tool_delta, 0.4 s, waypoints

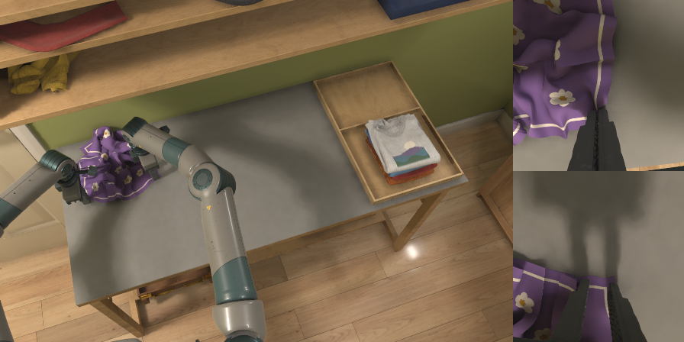R -370 1378 768, 0 100 0, 43 1 -90, 25. L -589 1378 665, -1 100 5, 29 5 -96, 2. Base. Camera 2191, -1 87 49, 100 1 0

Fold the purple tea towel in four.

R500500505500500500489 L500500504500500500502
